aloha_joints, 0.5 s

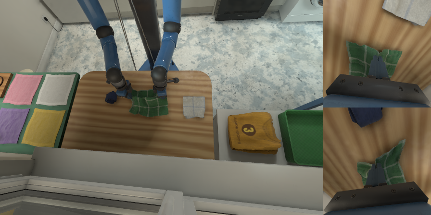R joints -22 8 93 -1 -95 -61, 479 -54 207, 10 3 -99, -99 12 -9, 2. L joints -8 3 99 1 -96 -71, 472 158 207, 10 -2 -100, 98 19 9, 2. Torso joints 718. Base. Camera 812 276 1028, -31 -14 -94, -8 99 -12
[-0.140, 0.053, 1.725, 0.010, -1.680, -1.239, 0.02, -0.390, 0.144, 1.616, -0.010, -1.659, -1.063, 0.02, 0.718, 0.000, 0.000, 0.000]

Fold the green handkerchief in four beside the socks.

[-0.106, 0.092, 1.827, 0.028, -1.731, -1.374, 0.02, -0.369, 0.166, 1.734, -0.021, -1.707, -1.153, 0.02, 0.718, 0.000, 0.000, 0.000]
